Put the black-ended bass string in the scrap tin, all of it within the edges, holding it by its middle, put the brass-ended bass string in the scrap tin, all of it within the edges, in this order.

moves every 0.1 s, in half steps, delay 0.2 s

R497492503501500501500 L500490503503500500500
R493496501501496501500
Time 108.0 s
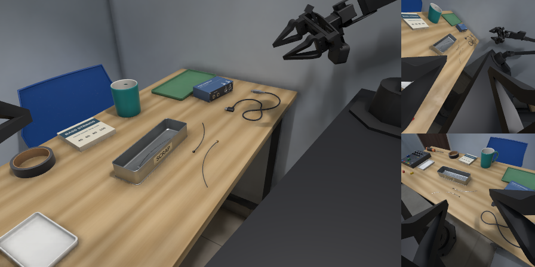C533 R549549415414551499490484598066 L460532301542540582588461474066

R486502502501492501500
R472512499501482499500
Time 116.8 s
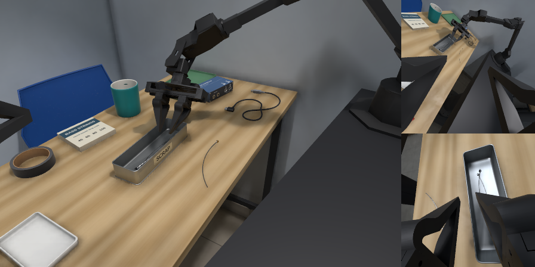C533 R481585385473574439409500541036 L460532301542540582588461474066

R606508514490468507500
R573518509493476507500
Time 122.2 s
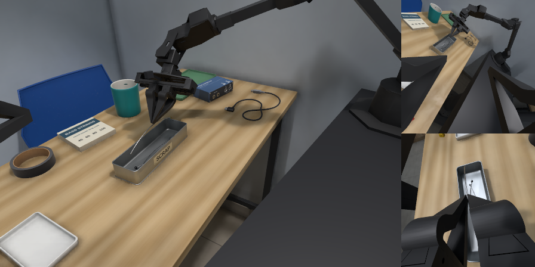C533 R472581386469572437411501545002 L460532301542540582588461474066

R487496504504506504500
R488512505507508505500
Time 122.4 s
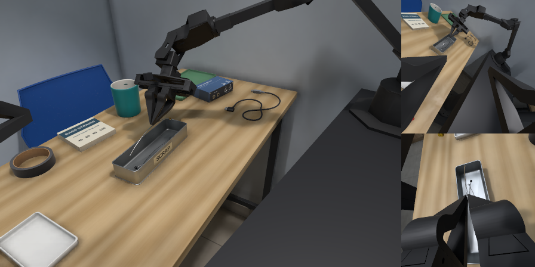C533 R472581386469572437411501545002 L460532301542540582588461474066

R490536504508508503500
R494556500507506502500
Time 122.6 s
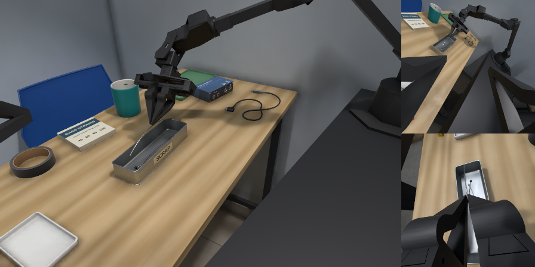C533 R471581386468572438411500546002 L460532301542540582588461474066

R497560497
R497552497504502502500
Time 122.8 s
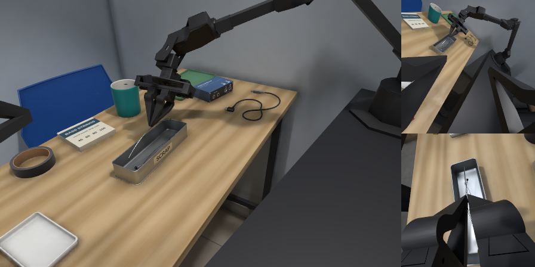C533 R470585387466573441413499549002 L460532301542540582588461474066

R496540498
R496528498500502503508
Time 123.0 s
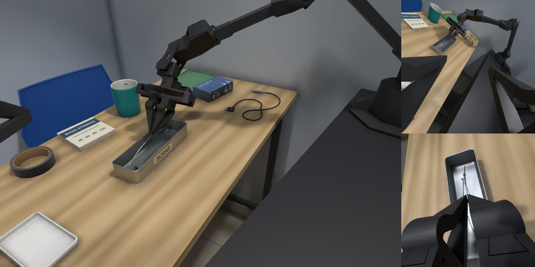C533 R471592387466574442413498549002 L460532301542540582588461474066

R496516498
hold
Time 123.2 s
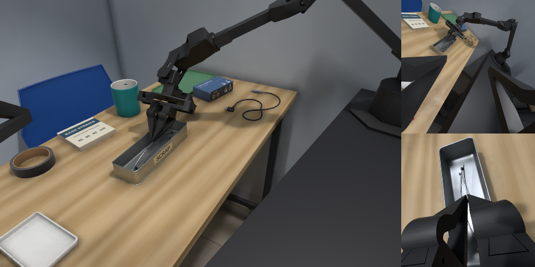C533 R471596387466575443413498549002 L460532301542540582588461474066

hold
hold
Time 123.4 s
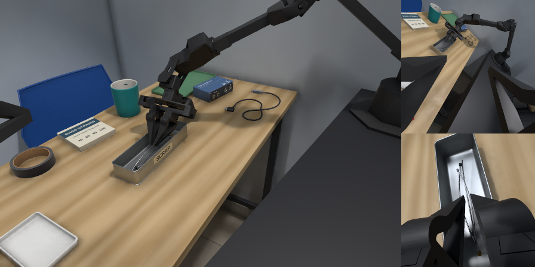C533 R471598387466575443413498550009 L460532301542540582588461474066

hold
R493472498
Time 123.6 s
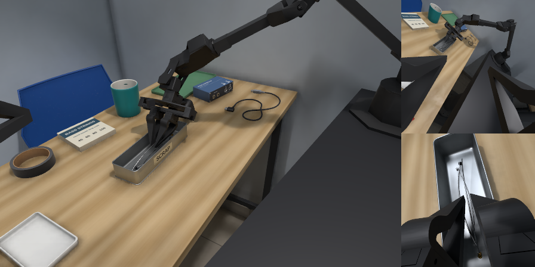C533 R471598387466574443413498550009 L460532301542540582588461474066

R494448497
R497408497
R502364496
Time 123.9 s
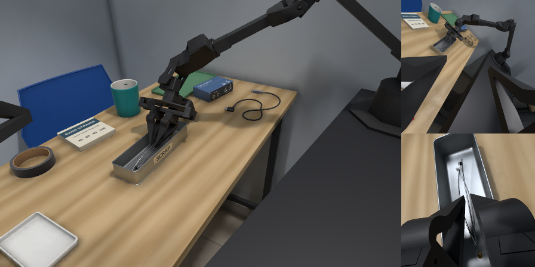C533 R471598387466575443413499550009 L460532301542540582588461474066

R517332495495498513500
R537328496489498515540
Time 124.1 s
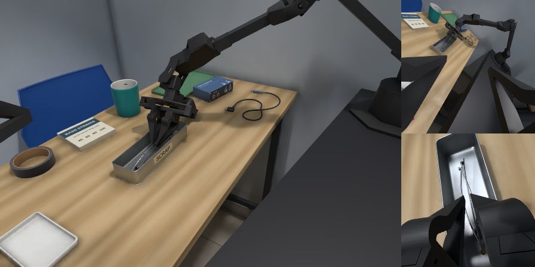C533 R472593387468575443414501550009 L460532301542540582588461474066

R561340498487500515540
R572354505484502515540
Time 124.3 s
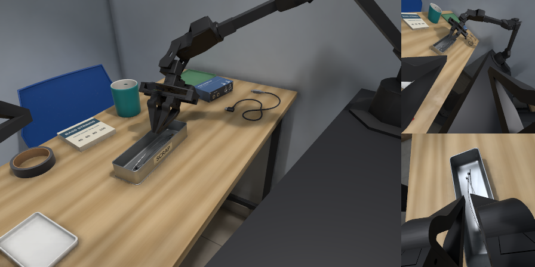C533 R475582386467573441413501549021 L460532301542540582588461474066

R565374506485502514517
R549398504487500512500
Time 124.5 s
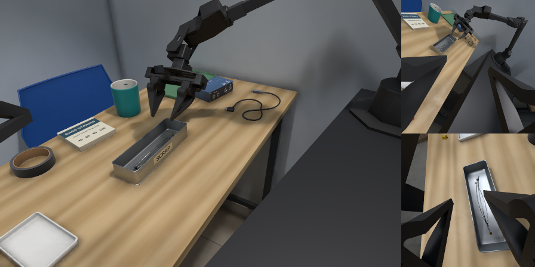C533 R481572386465570438413501549061 L460532301542540582588461474066

R528426498
hold
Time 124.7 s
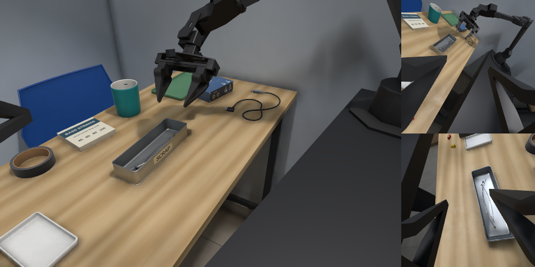C533 R486566386464567435413501550066 L460532301542540582588461474066

R503458497
hold
